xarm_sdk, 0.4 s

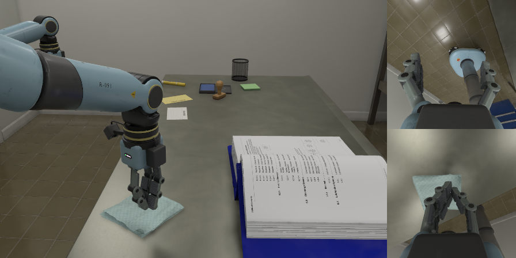R 262 -516 63, -1 0 -100, -100 -3 1, 0. L 501 241 92, 0 0 -100, 0 -100 0, 104. Camera -109 -965 478, 69 60 -40, 65 -76 0
right.set_servo_cartesian([262.3, -515.8, 63.1, 179.4, 0.2, -88.5])
right.set_gripper_position(0)
left.set_servo_cartesian([500.7, 240.8, 92.5, -180.0, 0.0, 0.0])
left.set_gripper_position(850)

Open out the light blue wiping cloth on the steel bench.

right.set_servo_cartesian([248.7, -516.8, 44.0, 175.3, 0.3, -88.5])
right.set_gripper_position(139)
left.set_servo_cartesian([501.0, 240.8, 92.3, -180.0, 0.0, 0.0])
